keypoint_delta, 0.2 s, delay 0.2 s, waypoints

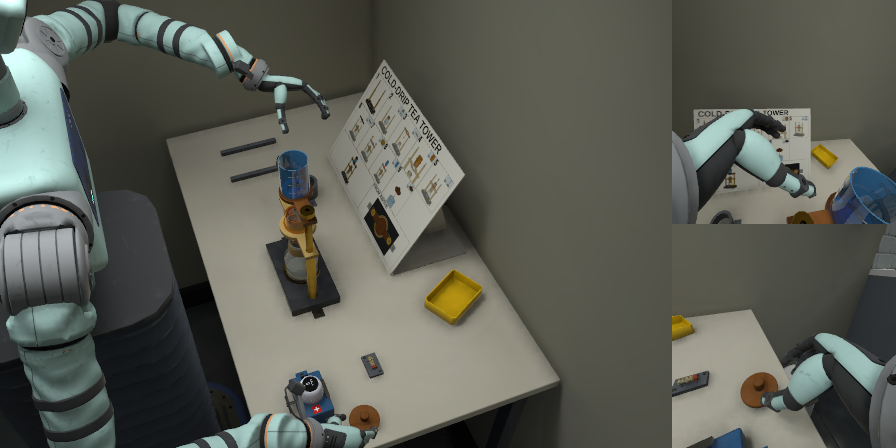R 23 1196 577, 28 72 63, 91 0 -40, 30, tips 12 10 104, 13 69 105, 5 36 62. L -72 890 1065, 39 65 -66, -86 0 -51, 77, tips 13 5 104, 18 -84 105, 3 -84 105. Base. Camera 2012, -1 75 67, 100 1 0

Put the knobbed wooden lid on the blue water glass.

R501499499495501502504500499t501499500i500500501m501500500 L506502515497501498505501503t500501500i500500500m500499500 B500500500
